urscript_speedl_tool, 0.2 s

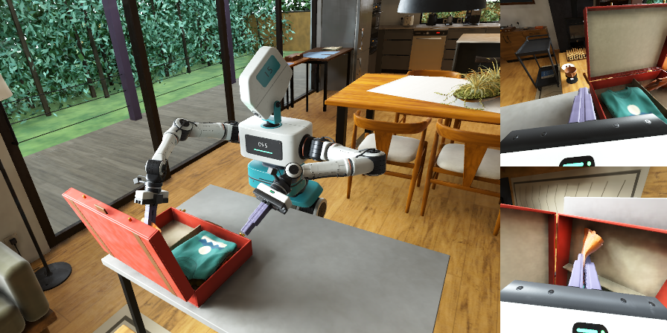R -457 798 1072, -17 89 -41, 53 44 73, 4. L -60 676 890, -66 46 -60, -70 -10 70, 0. Base. Camera 1672, -3 45 89, 100 7 0

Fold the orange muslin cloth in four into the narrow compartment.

speedl(in_tool([-0.004, 0.074, 0.007, -0.03, 0.07, 0.02]), a=5) # right
rq_move(247) # right
speedl(in_tool([0.000, 0.000, 0.000, 0.00, 0.00, 0.00]), a=5) # left
rq_move(251) # left
set_base([0.000, 0.000, 0.00])
